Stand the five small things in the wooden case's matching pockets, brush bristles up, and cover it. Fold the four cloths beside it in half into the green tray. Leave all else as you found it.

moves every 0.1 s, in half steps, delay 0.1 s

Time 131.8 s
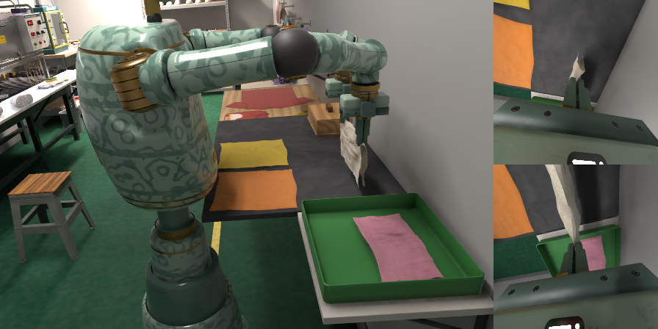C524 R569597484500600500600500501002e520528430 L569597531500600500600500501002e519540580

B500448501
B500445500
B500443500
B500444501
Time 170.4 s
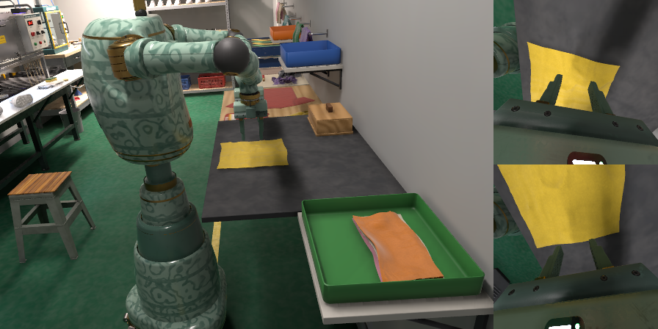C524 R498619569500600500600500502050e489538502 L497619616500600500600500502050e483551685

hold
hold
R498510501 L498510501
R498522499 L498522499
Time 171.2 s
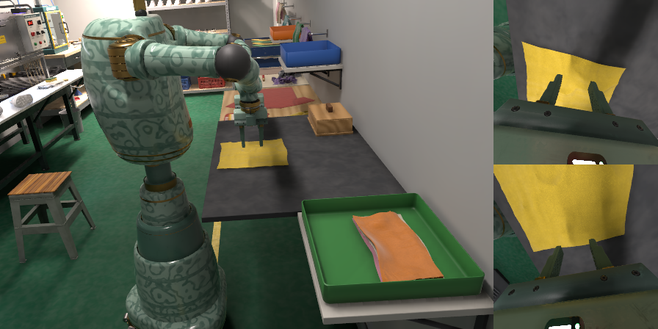C524 R497628568500600500600500502050e489544503 L496629616500600500600500502050e482558684

R497552497500502500500 L497550497
R496546499 L497546497
R496536501 L498536499
R498524501 L498524501
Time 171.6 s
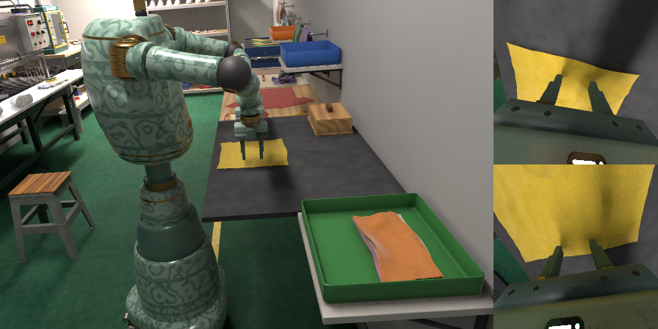C524 R497639568500600500600500501050e489551505 L496640615500600500600500501050e481565682

R499516498 L498516501
R499514498 L500514500
R500510500 L500510500
R498506501 L500506500
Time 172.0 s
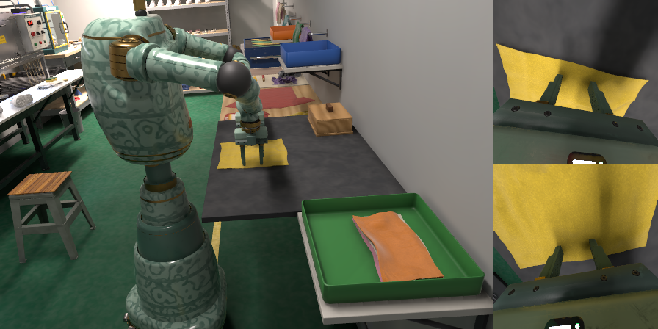C524 R497643568500600500600500501050e488553505 L496643615500600500600500501050e481566682

hold
hold
R498506501501500502490 L500508500498500501490
R498506501500500500490 L500508500498500501490
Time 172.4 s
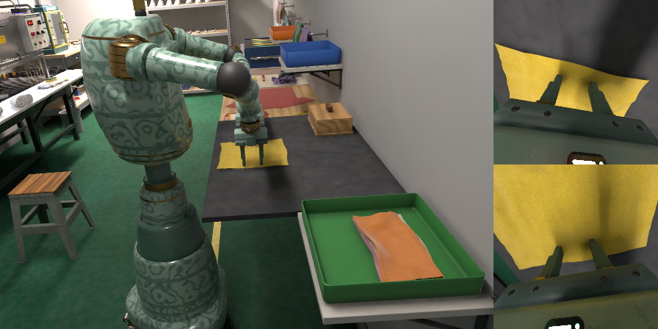C524 R497643568500600500600500501042e489553505 L496643615500600500600500501042e481566682

hold
hold
R500506500501500502494 L498508501500500500492
hold
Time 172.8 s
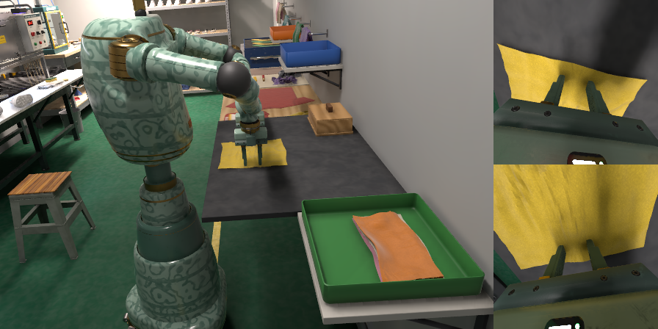C524 R497643568500600500600500501041e489553505 L496643615500600500600500501035e480566682

hold
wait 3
R500500500500500500500 L500500500
hold
L500500500500500500503
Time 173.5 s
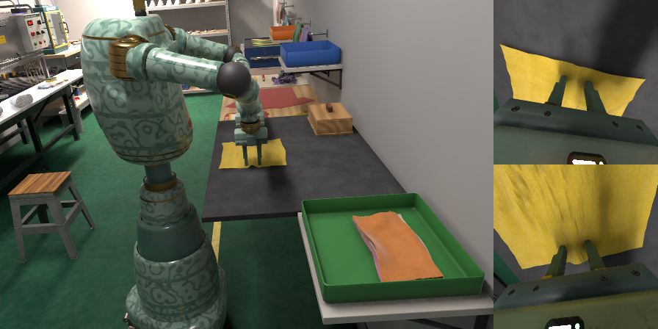C524 R497643568501600500600499501035e489553505 L496643615500600500600500501034e481566682

R500500500 L500500500
hold
R500500500500500500490 L500500500500500500490
R500498500500500500490 L500498500500500500490
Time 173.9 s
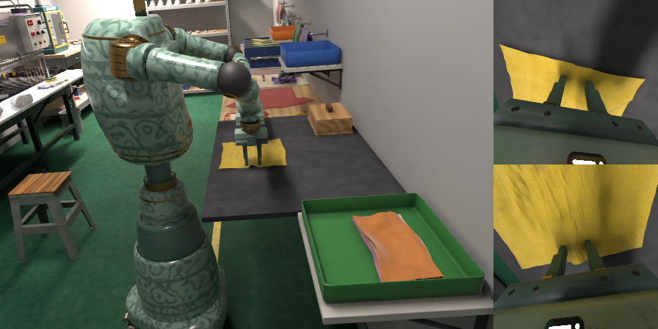C524 R497643568500600500600500501035e489553505 L496643615500600500600500501037e481566682

R500494500500500500490 L500494500500500500490
R500486500500500500490 L500486500500500500490
R498478501500500500477 L498478501500500500475
R498472501 L498472501
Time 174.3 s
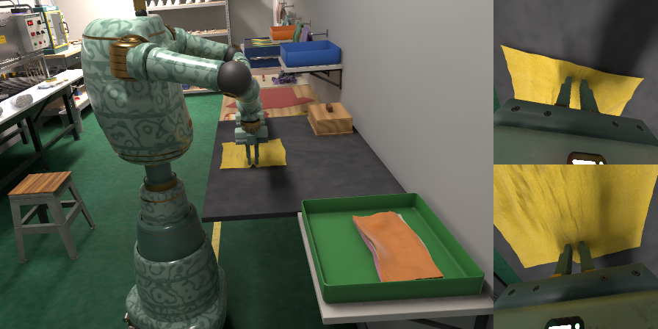C524 R497641568500600500600500501003e489551505 L496641615500600500600500501003e481565682

R500466500 L500466500
R500458500 L500458500
R500452500 L500452500
R500446500 L500446500
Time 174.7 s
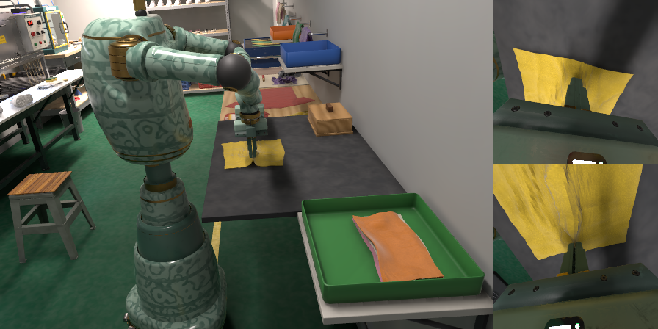C524 R497632568500600500600500501002e489545503 L496633615500600500600500501000e482559683

R500444500 L498442501
R498442499 L498442501
R498440501 L500442500
R504444501 L504444501
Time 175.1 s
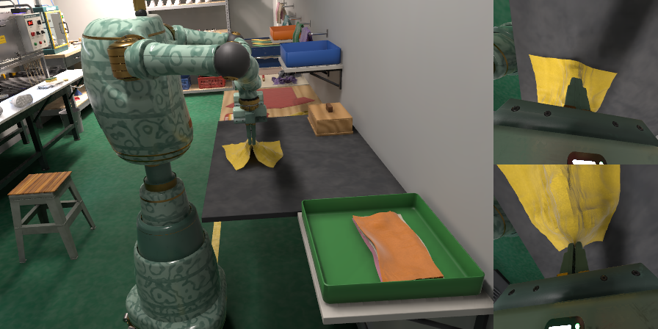C524 R497620568501600500600499501002e488537501 L496620615500600500600500501000e484550685

R513448501 L511448501
R527454501 L525454500
R539460500 L541460499
R554466500 L556466500
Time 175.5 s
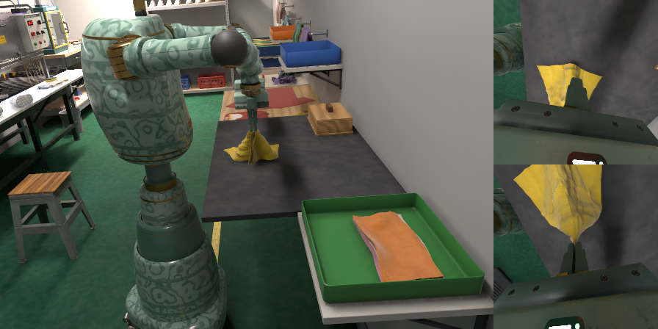C524 R501609568500600500600500501002e488531501 L500609615500600500600500501000e485543684

R565472501 L564472500
R568474500 L568474500
R568474500 L568474500
R568474500 L568474500
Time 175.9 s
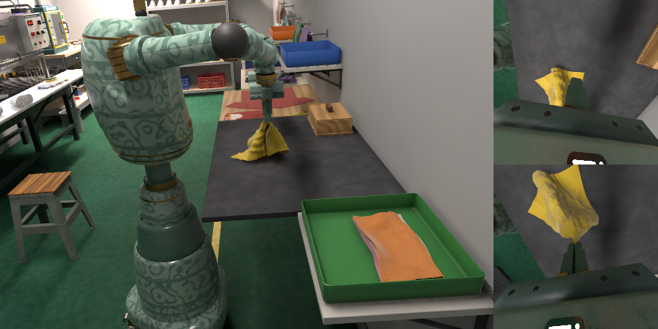C524 R516602568500600500600500501002e489528504 L515603616500600500600500501000e486540680

R569474502 L568474500
R568474500 L568474498
R566474501 L566474501
R560476501 L560476501
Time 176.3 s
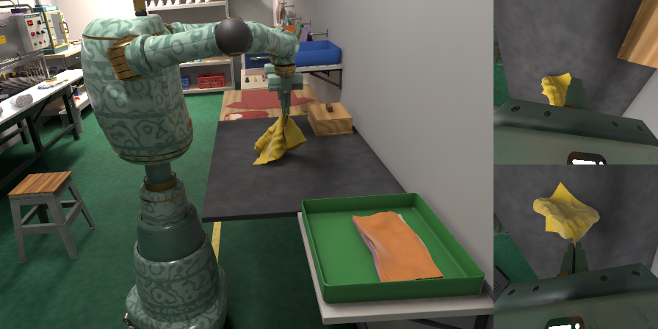C524 R531596569500600500600500502002e491526512 L530597616499600500600501501000e489538673

R554478500 L554480500
R539484500500500500500 L539484500501498498500
R525490500 L525490500
R511496501 L510494499
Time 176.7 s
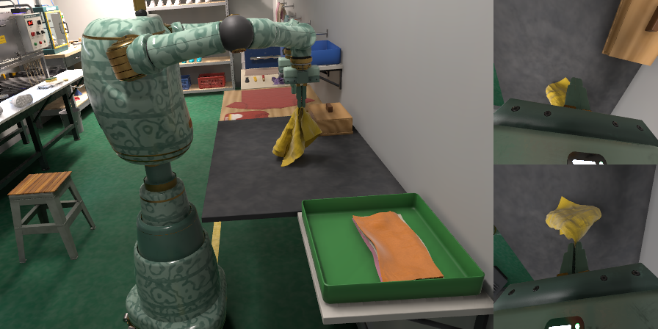C524 R542592569499600500600501502002e492526518 L541593616499600500600501502000e491537667

L502498499
R498498501
hold
hold
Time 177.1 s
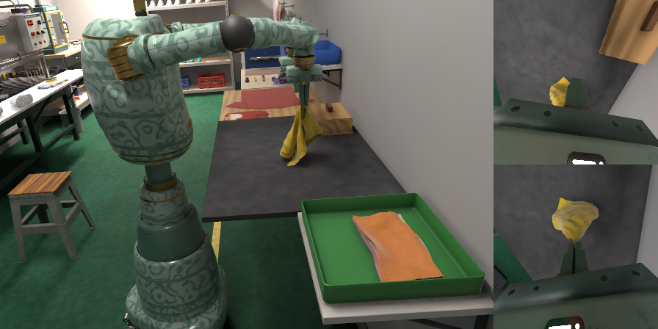C524 R543592569500600500600500502002e492526518 L542593616500600500600500502000e491537666

hold
hold
hold
hold
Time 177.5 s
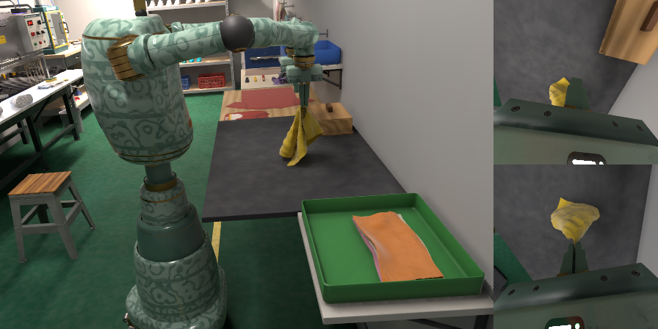C524 R543592569500600500600500502002e492526518 L542593616500600500600500502000e491537666

hold
hold
hold
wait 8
R496492499 L498498501500500500510
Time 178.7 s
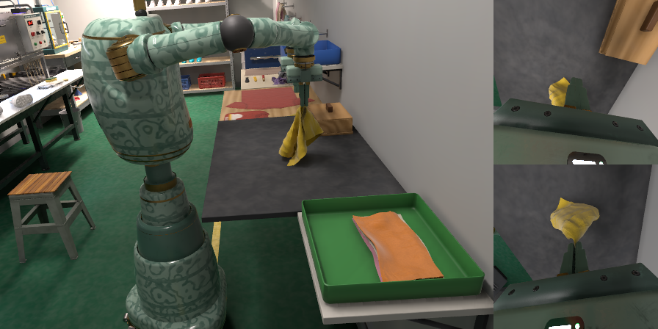C524 R543592569500600500600500502002e492526518 L542593616500600500600500502000e491537666

R494484500 L498498501500500500518
R490474501
R484464500 L500500500500500500514
R481458499
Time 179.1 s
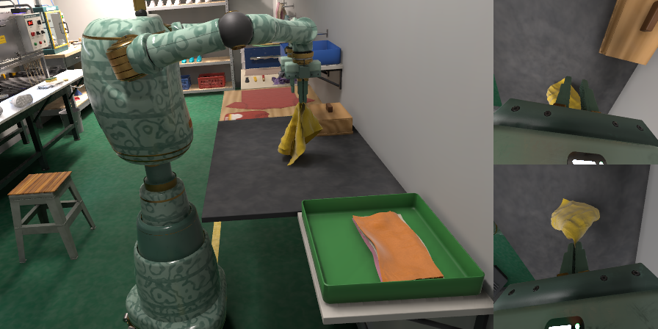C524 R541587569500600500600500501002e491522517 L542593616500600500600500502032e491537666

R481454499 L498498499500500500513
R482456501
R482460501 L498498501500500500505
R488470501
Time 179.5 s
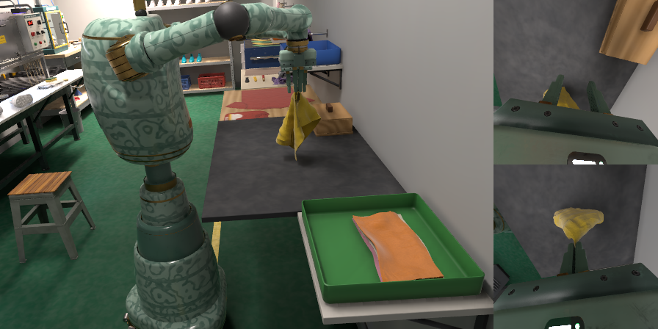C524 R537577569500600500600500502002e489516514 L542593616500600500600500502050e491537666

R492482500
R496490499 L500500500
R498496501
hold
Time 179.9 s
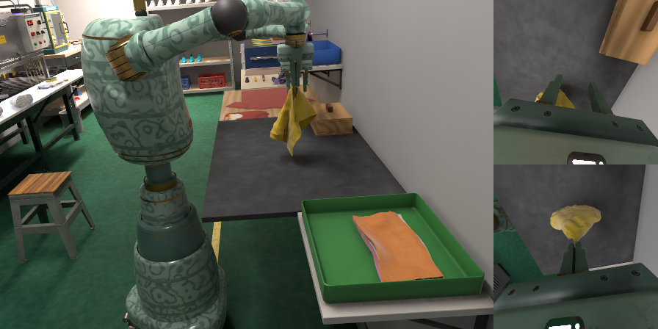C524 R536575569500600500600500502002e488515514 L542593616500600500600500502050e491537666

hold
hold
hold
hold
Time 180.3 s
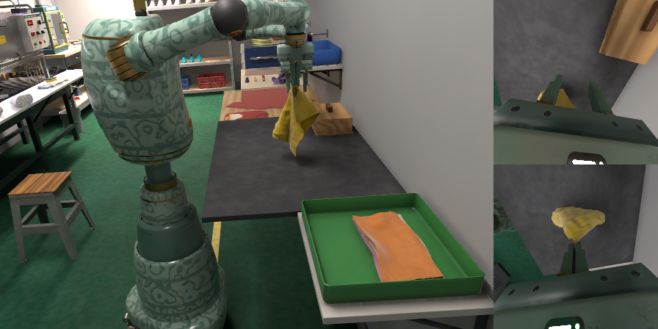C524 R536575569500600500600500502002e488515514 L542593616500600500600500502050e491537666

hold
hold
hold
hold
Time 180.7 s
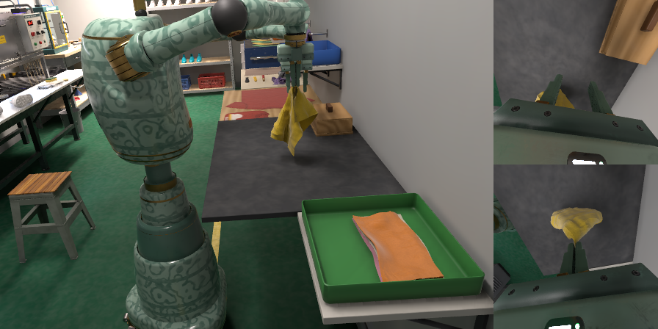C524 R536575569500600500600500502002e488515514 L542593616500600500600500502050e491537666

hold
hold
hold
hold
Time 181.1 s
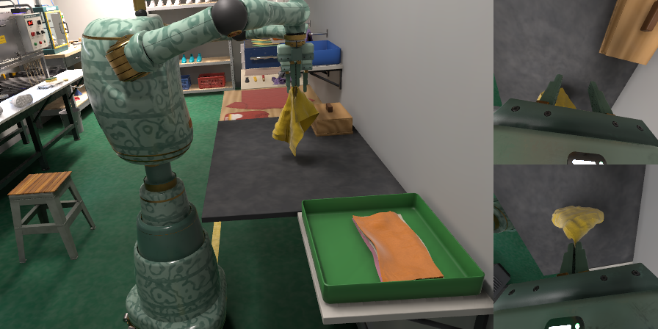C524 R536575569500600500600500502002e488515514 L542593616500600500600500502050e491537666

hold
hold
hold
hold
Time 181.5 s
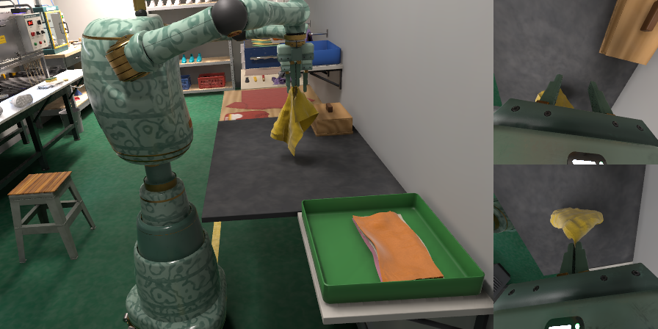C524 R536575569500600500600500502002e488515514 L542593616500600500600500502050e491537666

hold
hold
hold
R499500498
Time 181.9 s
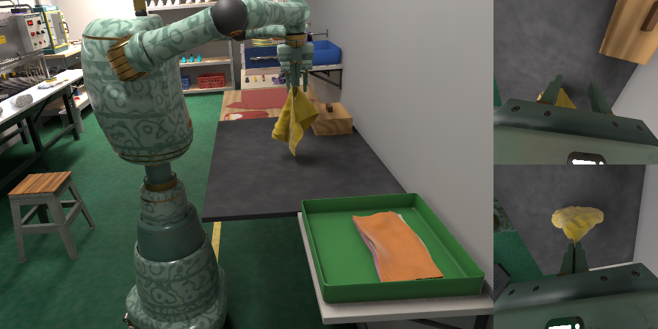C524 R536575569500600500600500502002e488515514 L542593616500600500600500502050e491537666

R498506492
R498512484
R499524471
R500534461
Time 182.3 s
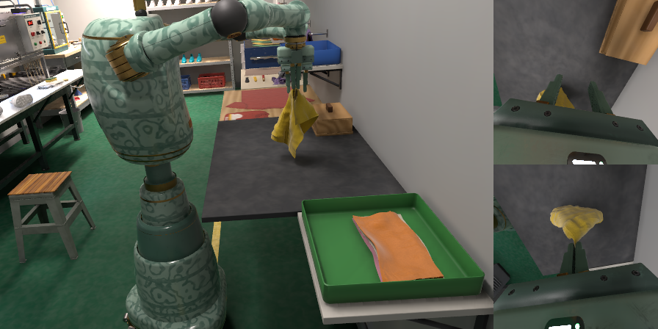C524 R536578565500600500600500502002e488517511 L542593616500600500600500502050e491537666

R499538457
R498540455
R498542455
R498544455
